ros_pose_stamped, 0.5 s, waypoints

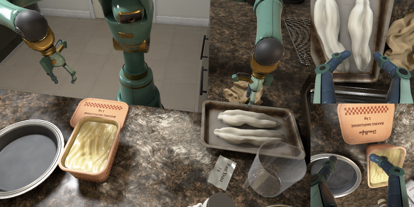R 399 -79 183, -3 16 -99, 0 99 16, 43, tips 0 -40 97, 0 14 97. L 318 444 105, 0 0 -100, -100 5 0, 29, tips 0 20 96, 0 -20 97. Camera 824 256 612, -66 -13 -74, -17 98 -2
right_pose: {position: {x: 0.3992, y: -0.0788, z: 0.1834}, orientation: {x: 0.000, y: -0.997, z: -0.081, w: 0.017}}
right_gripper: {position: 0.0431}
right_thumb: {thumb_x: 0.0000, thumb_y: -0.0396, thumb_z: 0.0967}
right_index: {index_x: 0.0000, index_y: 0.0144, index_z: 0.0971}
left_pose: {position: {x: 0.3184, y: 0.4436, z: 0.1046}, orientation: {x: -0.690, y: 0.724, z: -0.001, w: 0.002}}
left_gripper: {position: 0.0293}
left_thumb: {thumb_x: 0.0000, thumb_y: 0.0198, thumb_z: 0.0962}
left_index: {index_x: 0.0000, index_y: -0.0204, index_z: 0.0970}

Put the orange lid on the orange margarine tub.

right_pose: {position: {x: 0.4488, y: -0.1096, z: 0.1027}, orientation: {x: 0.000, y: -0.991, z: -0.129, w: 0.025}}
right_gripper: {position: 0.0329}
right_thumb: {thumb_x: 0.0000, thumb_y: -0.0395, thumb_z: 0.0967}
right_index: {index_x: 0.0000, index_y: 0.0036, index_z: 0.0972}
left_pose: {position: {x: 0.3107, y: 0.3110, z: 0.1213}, orientation: {x: -0.525, y: 0.851, z: 0.002, w: 0.027}}
left_gripper: {position: 0.0168}
left_thumb: {thumb_x: 0.0000, thumb_y: 0.0127, thumb_z: 0.0948}
left_index: {index_x: 0.0000, index_y: -0.0098, index_z: 0.0942}
